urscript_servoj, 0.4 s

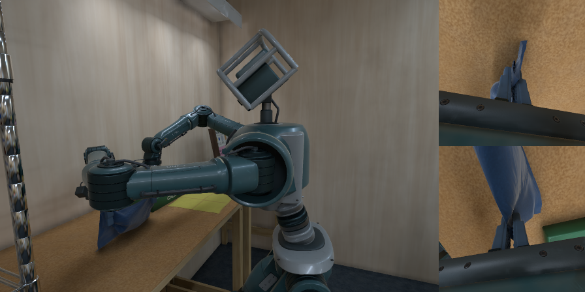R joints 114 21 -119 97 -68 65 -9, 458 -54 91, 2 8 -100, 97 -25 0, 7. L joints 90 35 -88 88 -86 89 -52, 509 147 90, -2 -8 -100, 97 -25 0, 4. Torso joints 349. Base. Camera 7 837 434, 20 -97 -14, -98 -20 -2
servoj([1.9981, 0.3621, -2.0715, 1.6983, -1.1834, 1.1287, -0.1611]) # right
rq_move(240) # right
servoj([1.5763, 0.6095, -1.5374, 1.5305, -1.5039, 1.5569, -0.9057]) # left
rq_move(245) # left
set_torso([0.349])
set_base([0.000, 0.000, 0.0000])

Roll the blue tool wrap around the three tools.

servoj([1.9896, 0.3618, -2.0604, 1.6622, -1.1743, 1.1518, -0.1905]) # right
servoj([1.5807, 0.5817, -1.5310, 1.4772, -1.4989, 1.5689, -0.9305]) # left
rq_move(255) # left
set_base([0.000, 0.000, -0.0002])
